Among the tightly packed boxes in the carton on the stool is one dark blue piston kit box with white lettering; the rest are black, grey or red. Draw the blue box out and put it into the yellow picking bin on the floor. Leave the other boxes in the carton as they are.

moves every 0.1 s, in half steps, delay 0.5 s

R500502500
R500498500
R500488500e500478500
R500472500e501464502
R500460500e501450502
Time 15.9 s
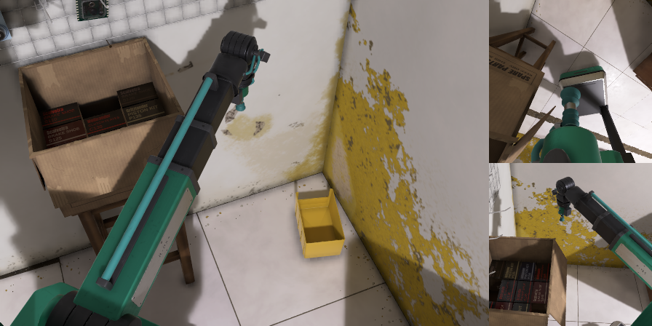C553 R492764491500600500591500459040e483722469

R500452500e500444500
R500444500e501436502
R500452500e500444500
R500460500e500450500
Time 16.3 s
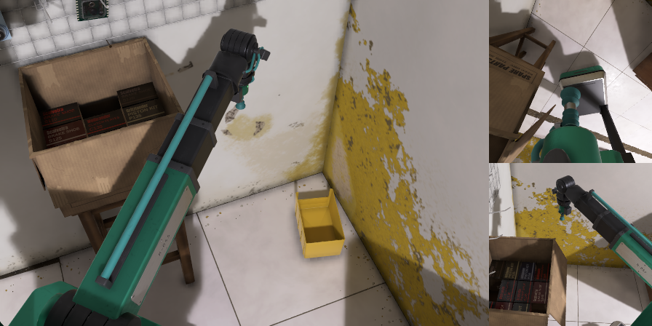C553 R492760491500600500591500459040e483718469

R500462500e500452500
R500460500e501450502
R500460500e500450500
R500458500e500448500
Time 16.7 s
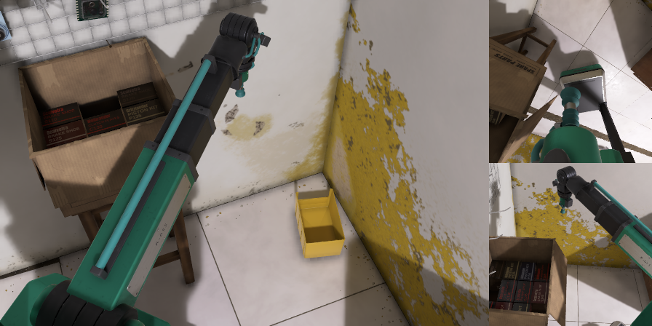C553 R492748491500600500591500459040e483707469

R502460499e501450502
R502470499e500460500
R500488500e500478500
hold
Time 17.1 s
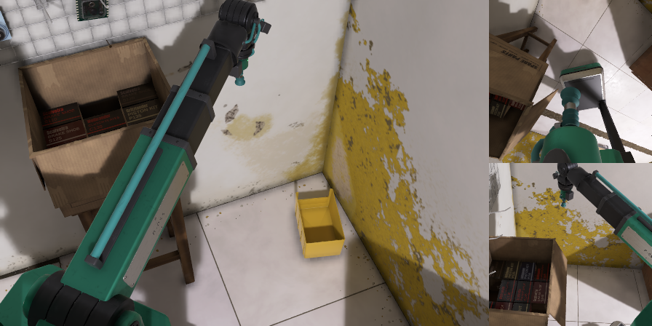C553 R492739491500600500591500459040e483698469

hold
hold
hold
R498502501
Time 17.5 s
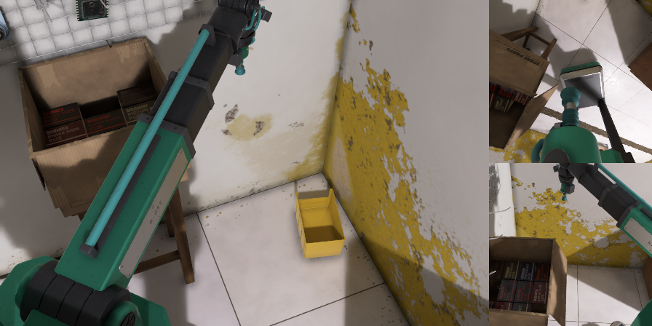C553 R493733491500600500591500459040e483691469

R488506502
R473512503
R453520506
R435528508500502500500
R418536507500504500500
R406540509500506500500
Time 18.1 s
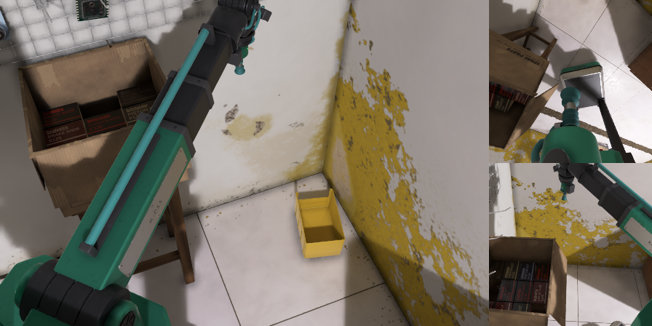C553 R492733491500600500591500459040e482691469

R406540509500506500500
R406542509501506502500
R408544508501506502500
R408546510500508500500
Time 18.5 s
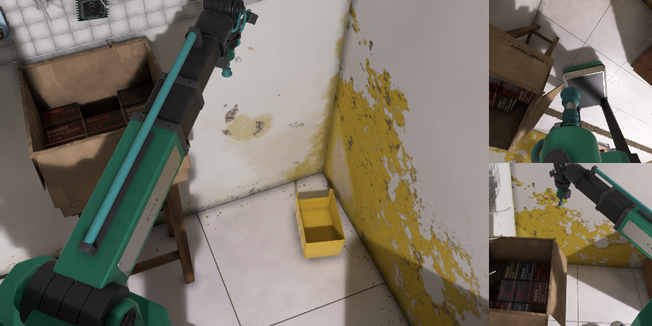C553 R483736492500600500591500458040e474694469

R411550512500508500500
R413554513501506502500
R420560515501506502500
R427566517500506500500
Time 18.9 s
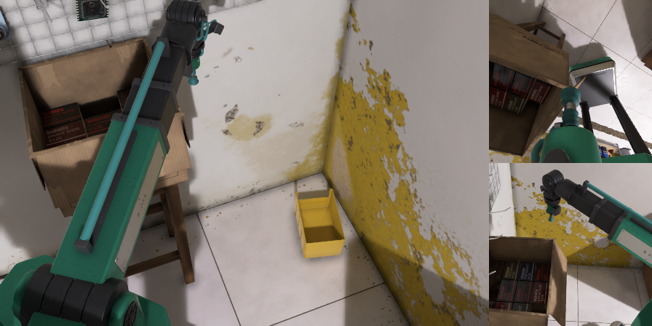C553 R460746495500600500589500454040e452704471

R439578521500506500500
R453588523501506502500
R474584524501506502500
R488582521
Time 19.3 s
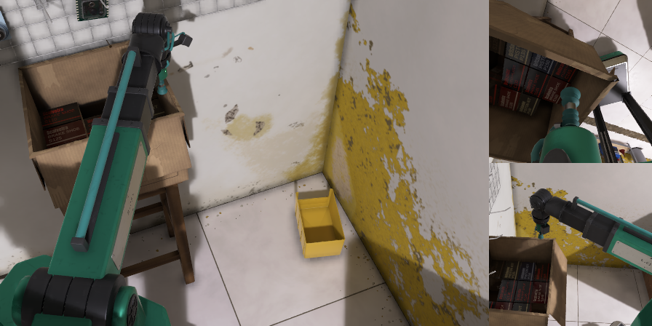C553 R440758498500600500586500449040e436714473

R498574518500502500500
R503566516
R506558513
R507550508
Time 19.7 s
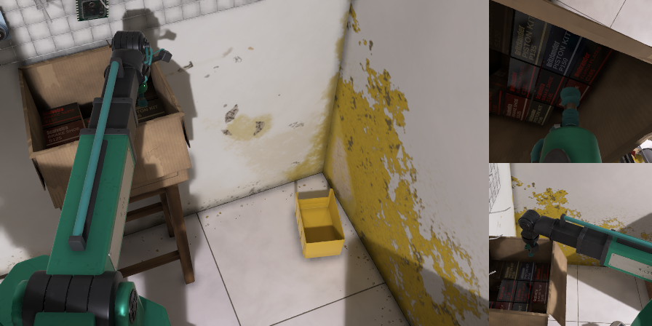C553 R429772502500600500584500446040e429724477

R506540504
R503532503
R503518501
hold
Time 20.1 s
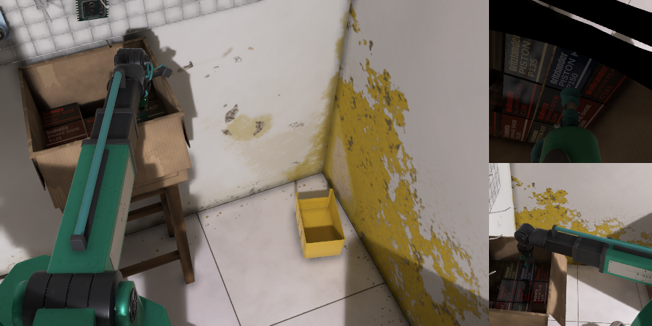C553 R427788506500600500583500444040e428738481

hold
R500502500
hold
hold
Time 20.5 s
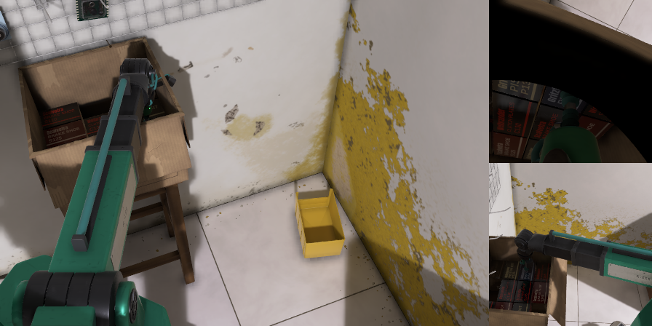C553 R429798507500600500583500444040e429746483

hold
R500504500
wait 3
R500504500500500500460
R500508500
R500512500
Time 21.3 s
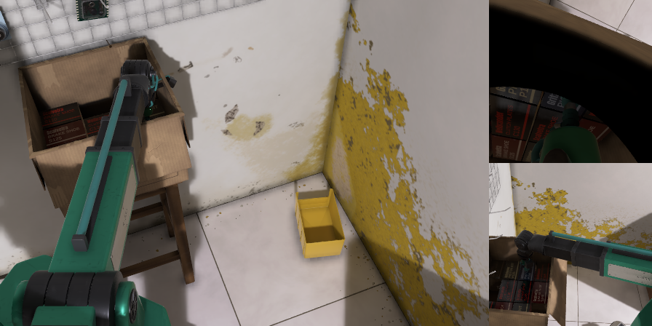C553 R429798507500600500583500444040e429747483

R500514500
R500514500
R500512500
R500512500
R500512500
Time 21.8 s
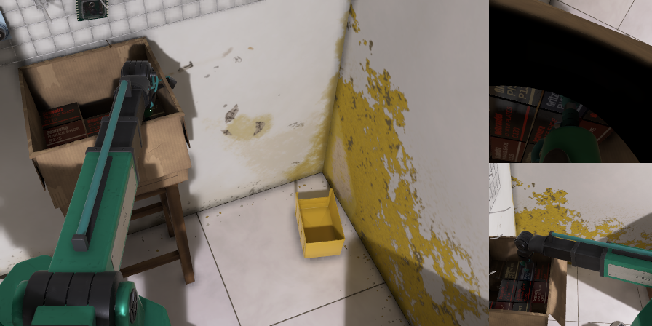C553 R429799507500600500583500444040e429747483

R500500500
hold
hold
hold
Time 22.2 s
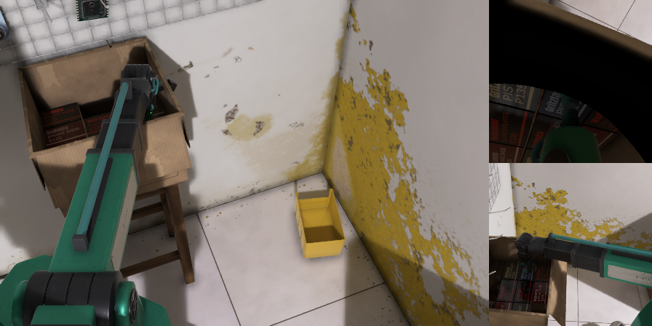C553 R429802507500600500583500444000e429750483

hold
hold
R500484500
R500464500
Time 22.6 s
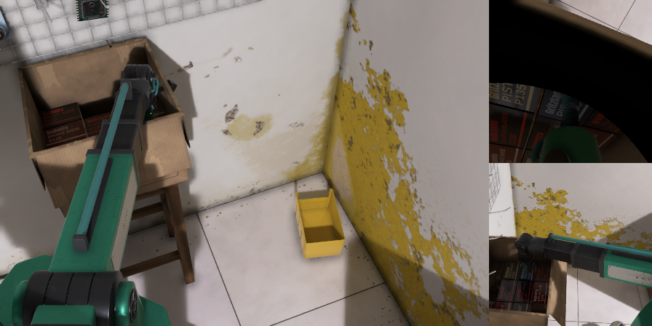C553 R429802507500600500583500444000e429750483

R500446500
R500436500
R500426500
R499422498
R501422497
R502424493
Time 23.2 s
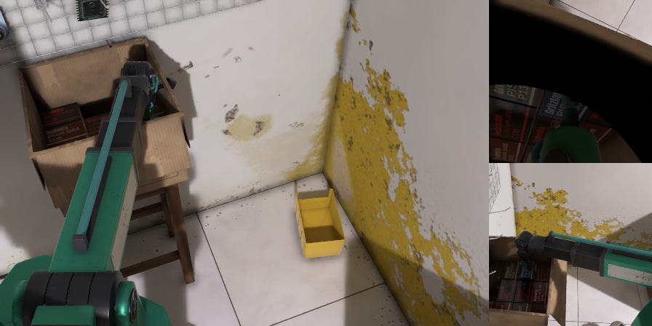C553 R429796507500600500583500444000e429743483

R503430472
R504434450
R499422441
R493406448
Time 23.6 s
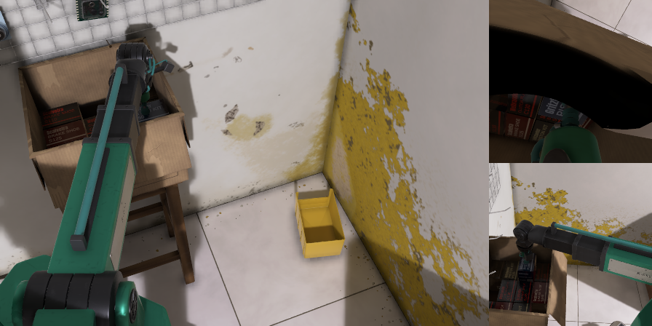C553 R429780507500600500583500444000e429729482

R487388469
R489378493
R505378513
R527394524500496500500
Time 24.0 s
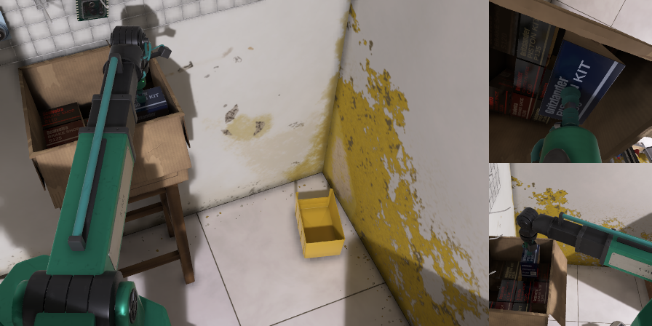C553 R429764499500600500583500444000e429715473

R560416532502492499500
R588446533500490500500
R611478534500484500500
R622504534500478500500
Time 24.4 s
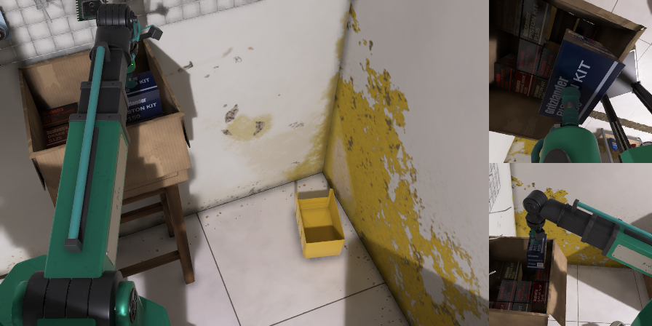C553 R427739494500600500583500444000e428694470

R624528534499476498500
R622546534499472498500
R612560531502470499500
R610572532502470499500
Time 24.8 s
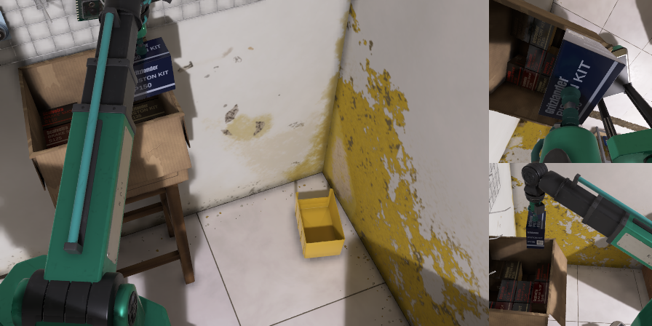C553 R439723500500600500585500448000e438683476

R603582530499472498500
R595588531499472498500
R591594530500470500500
R588598529500470500500
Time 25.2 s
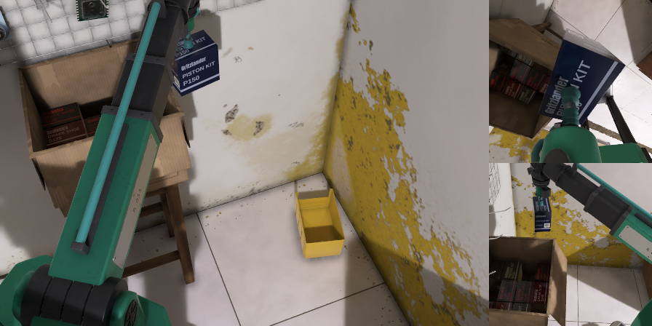C553 R469729508500600500595500467000e466689485

R584602528499470498500
R581604527501470497500
R579604528502472499500
R579604526500472500500
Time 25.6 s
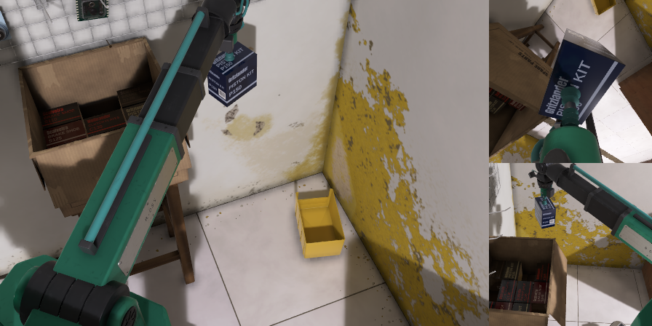C553 R488744514500600500599500486000e480701490

R577608526500470500500
R572608526500470500500
R572606524500472500500
R572608526499472498500
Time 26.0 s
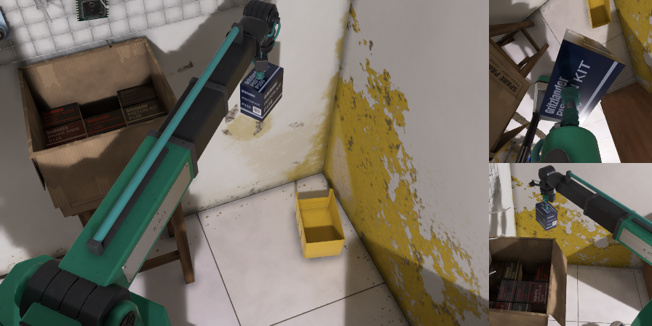C553 R507766520500600500600500509000e497720497

R572608524499470498500
R570608525500472500500
R572612524500472500500
R572612524500474500500
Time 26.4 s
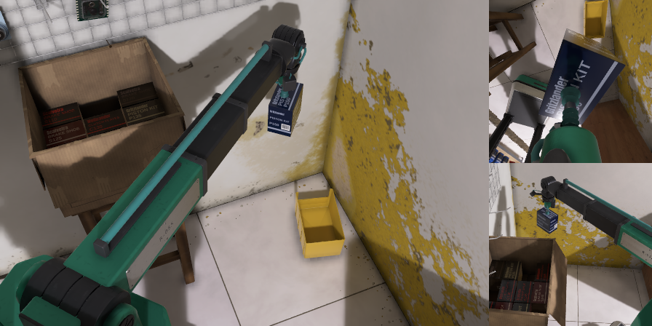C553 R524790525500600500595500531000e513740503

R570612525500478500500
R567608523502484499500
R562598521502490499500
R553584518500494500500
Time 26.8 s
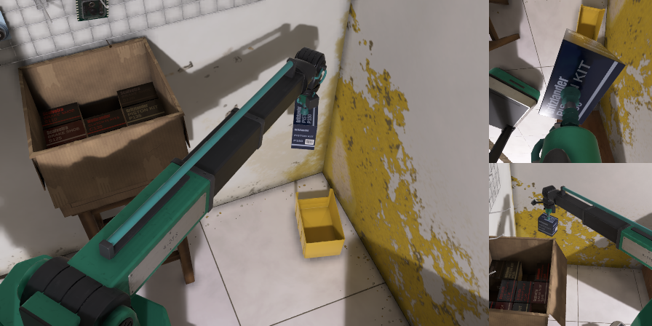C553 R542817531500600500585500553000e531767511

R538562512
R524538509
R512520504
hold
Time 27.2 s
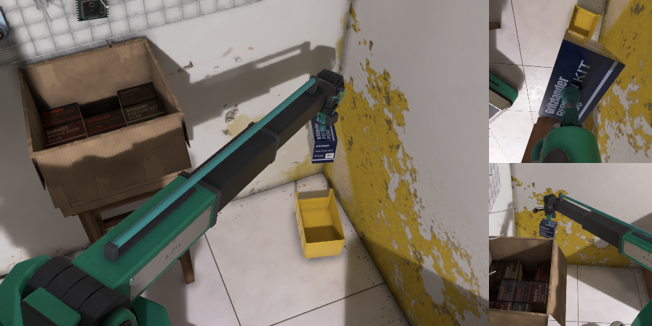C553 R557841536500600501576500565000e546789517

hold
hold
hold
hold
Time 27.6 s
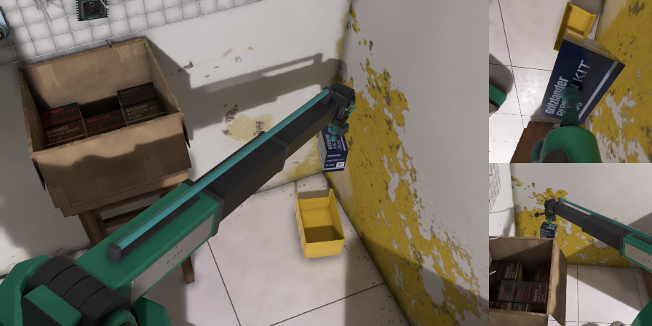C553 R564852539500600500575500566000e551797519

R500504500
R500510500e498502501
R500520500e500510500
R500526500e498518501
R500534500e498526501
R500540500e500530500
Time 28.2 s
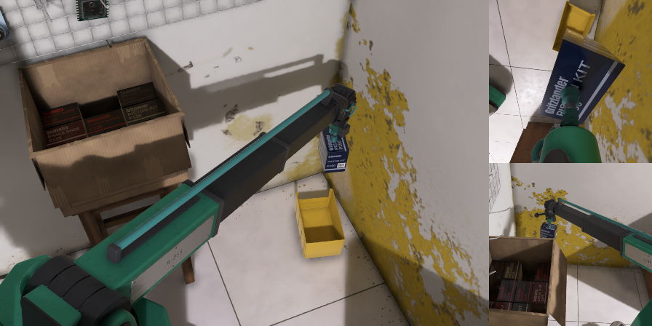C553 R565853539500600500575500566000e552798519

R500544500e500534500
R500550500e498540501
R500542500e498534501
R500538500e498530501
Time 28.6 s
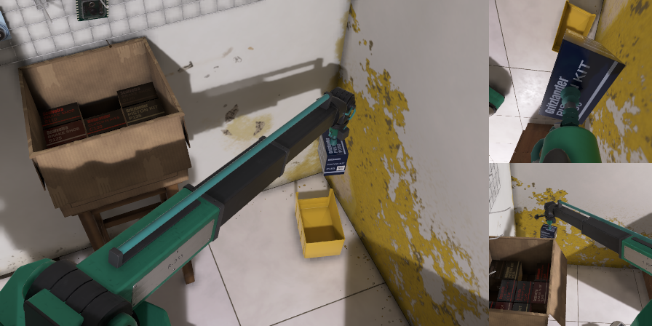C553 R565858539500600500575500566000e552802519

R500540500e499534498
R500544500e498536501
R500546500e500536500
R500542500e498534501
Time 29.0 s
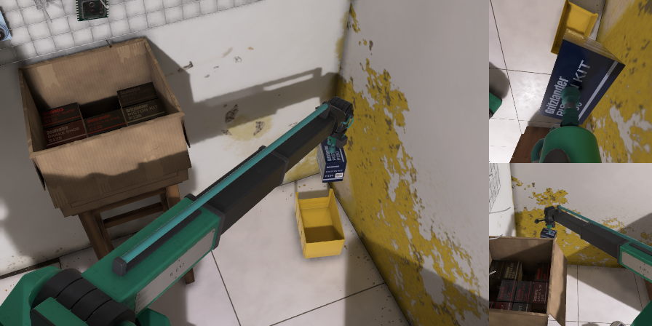C553 R565869539500600500575500566000e552814519

R500546500e498538501
R500546500e500536500
R499542498e499534498
R500542500e500532500
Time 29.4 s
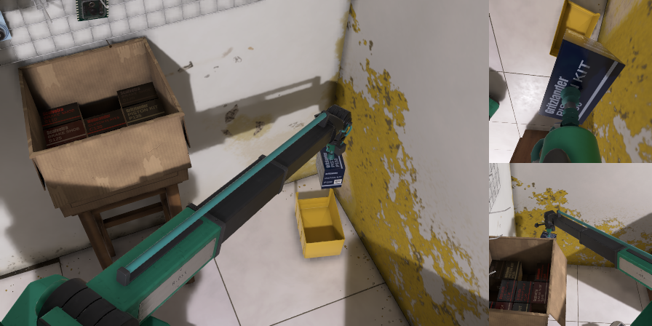C553 R565878539500600500575500566000e552823519

R500542500e498534501
R500540500e498532501
R500540500e498532501
R500546500e498538501
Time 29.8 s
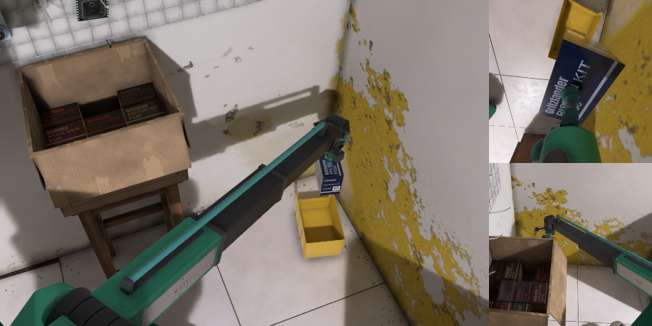C553 R565888539500600500575500566000e551833519

R500548500e500538500
R500546500e500538500
R500544500e500534500
R500538500e498530501
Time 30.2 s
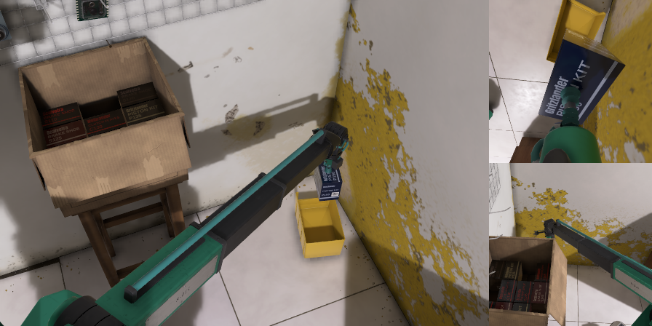C553 R565897539500600500575500566000e551842519

R500542500e500532500
R500540500e498532501
R500542500e500534500
R500544500e500534500
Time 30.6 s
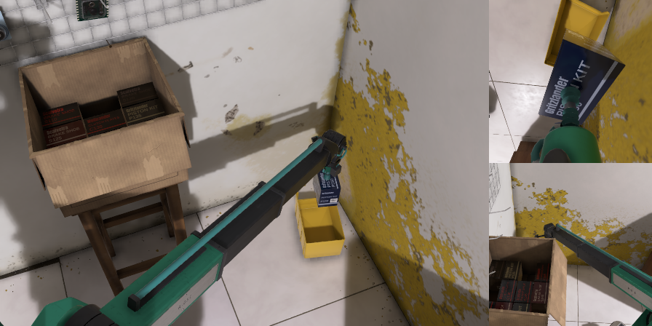C553 R565907539500600500575500566000e552852519

R500536500e500528500
R500536500e500528500
R500542500e498534501
R500546500e500536500
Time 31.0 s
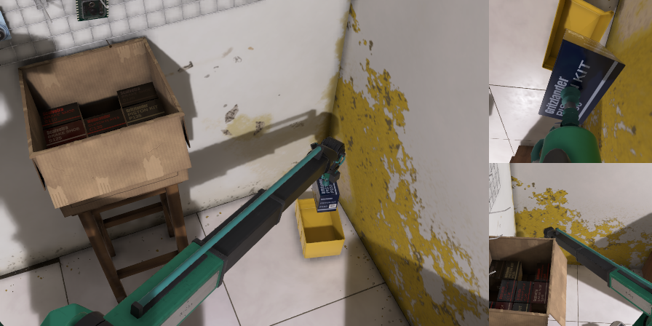C553 R565916539500600500575500566000e552861519

R500544500e500536500
R500540500e498532501
R500534500e498528501
R500526500e498518501
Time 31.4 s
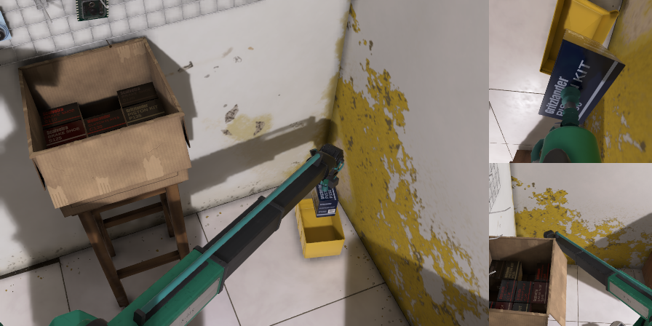C553 R565925539500600500575500566000e552869519

R500518500
R500512500
hold
hold
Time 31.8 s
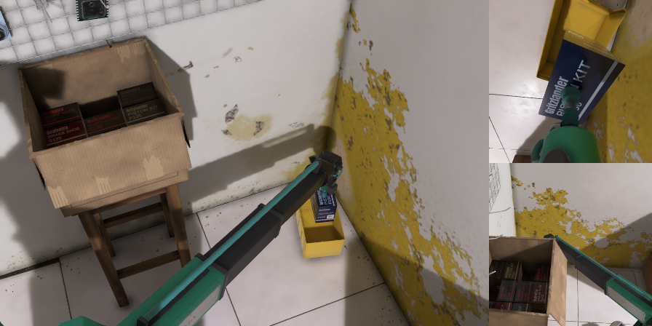C553 R565934539500600500575500566000e551878519

hold
R500516500499500498500
R500534500
R500558500
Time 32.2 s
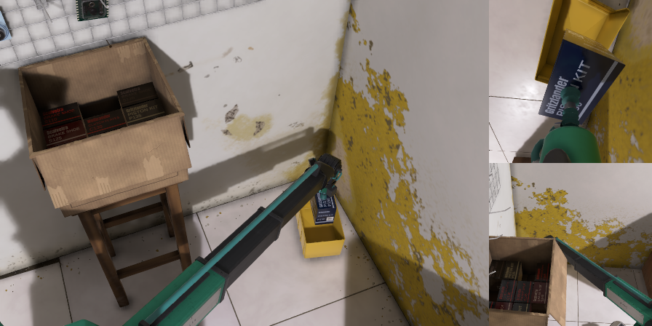C553 R565936539500600500575500566000e551880519

R502576499
R502592499
R500602500
R500600500
R500586500
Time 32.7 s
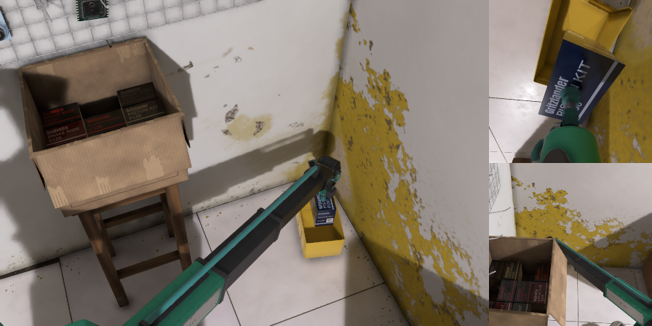C553 R565941539500600500575500566000e551887520

R500562500
R500540500
R500522500
hold
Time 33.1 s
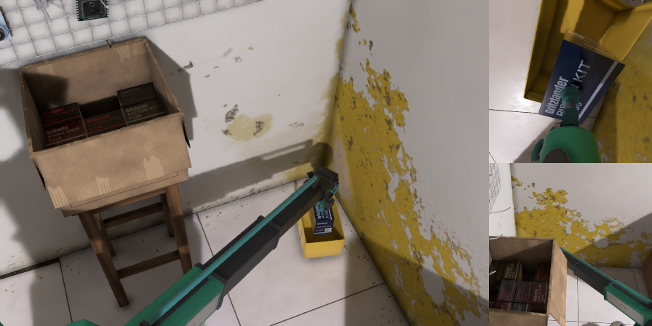C553 R565958539500600500575500566000e552901520

hold
hold
R500502500
R500508500
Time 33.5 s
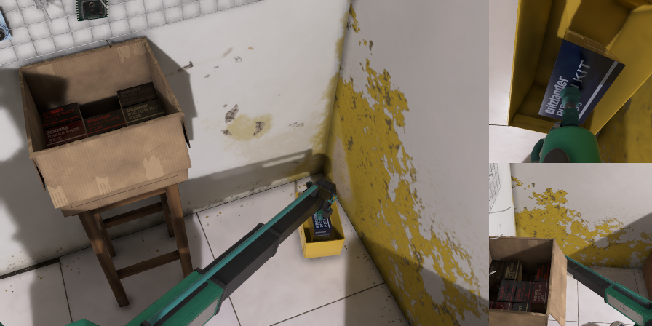C553 R565973539500600500575500566000e552915520

R498512501
R498512501
R500512500
R500512500
R500500500
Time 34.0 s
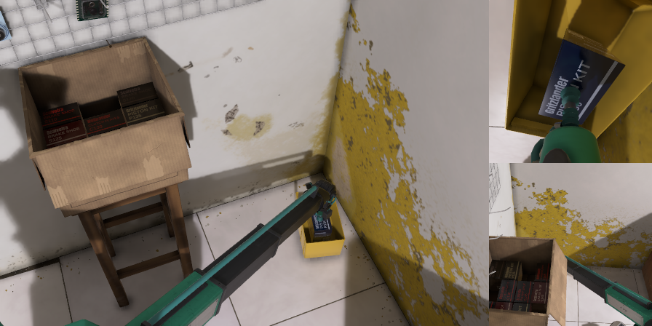C553 R565974539500600500575500566000e552915520

hold
R500500500
hold
hold
